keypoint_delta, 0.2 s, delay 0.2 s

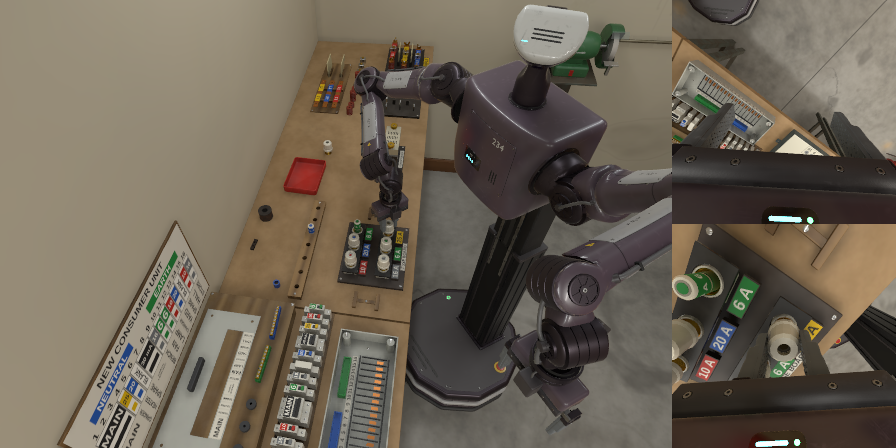R 115 1167 946, 0 100 0, 88 0 47, 33. L 283 779 260, 0 100 0, 43 0 -90, 110. Base. Camera 1249, -4 77 63, 100 5 0

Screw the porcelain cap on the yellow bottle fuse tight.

R500500501529501533472501467 L501500500499500500499500500 B500500500
